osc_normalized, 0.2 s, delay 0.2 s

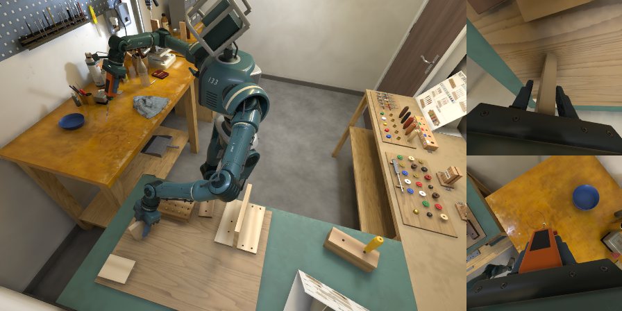R 498 -314 345, 44 13 -89, 44 -90 8, 42. L 555 308 60, 48 18 -86, -36 93 0, 44. Base. Camera 443 821 978, -34 -58 -74, -89 45 5

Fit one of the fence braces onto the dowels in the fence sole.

[0.000, 0.000, 0.000, 0.000, 0.000, 0.000, 0.42, 0.000, 0.000, 0.000, 0.000, 0.000, 0.000, 0.90, 0.000, 0.000, 0.000]
